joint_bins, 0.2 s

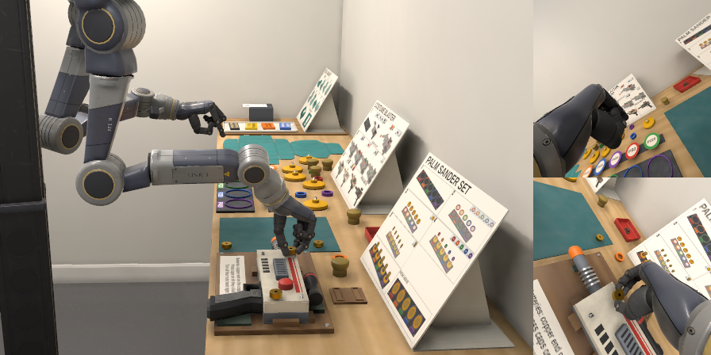R joints 31 -3 -18 93 19 -59 -34, 445 -221 62, -1 0 -100, 96 27 -1, 15, tips 12 30 124, 24 62 124, 6 59 123, -9 40 60, -21 40 54. L joints 26 -20 16 112 79 -58 -79, 410 274 219, 62 -16 -76, -74 20 -65, 0, tips 21 -44 80, 17 -48 125, 6 -44 74, -10 -40 66, -22 -39 59. Torso joints 797. Base. Camera -35 -1524 614, 30 92 -27, 95 -30 1

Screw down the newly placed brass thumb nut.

121 119 113 134 65 144 228 0 128 128 128 128 128 128 128 128 128 128 128 127 128 128 127 128 128 128 128 128 128 128 0 128 128 128 128 128 128 128 128 128 128 128 128 128 128 128 128 128 128 128
